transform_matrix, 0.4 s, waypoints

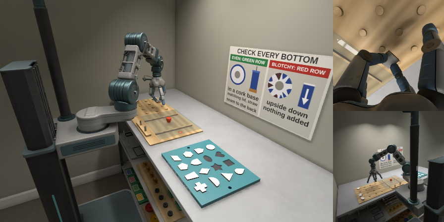R 519 261 99, 1 0 -100, 100 -1 1, 16, tips 0 -16 158, 99 0 155, 0 19 158, -98 0 156. Base. Camera 25 -924 558, 39 83 -40, 90 -43 -1
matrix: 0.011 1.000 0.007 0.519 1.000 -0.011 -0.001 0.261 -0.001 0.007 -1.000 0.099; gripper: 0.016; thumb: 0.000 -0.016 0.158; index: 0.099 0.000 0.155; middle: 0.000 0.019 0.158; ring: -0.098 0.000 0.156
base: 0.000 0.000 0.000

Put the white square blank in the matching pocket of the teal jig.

matrix: 0.011 1.000 0.002 0.527 1.000 -0.011 -0.003 0.113 -0.003 0.002 -1.000 0.099; gripper: 0.001; thumb: 0.000 -0.005 0.152; index: 0.099 0.000 0.156; middle: 0.000 0.001 0.149; ring: -0.098 0.000 0.155
